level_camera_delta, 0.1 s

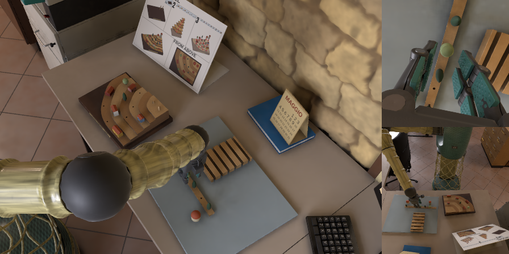R -9 1142 644, -6 99 11, 86 0 51, 36. Base. Camera 1217, 0 81 59, 100 0 0

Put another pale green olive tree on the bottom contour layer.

R500501500 B500500500
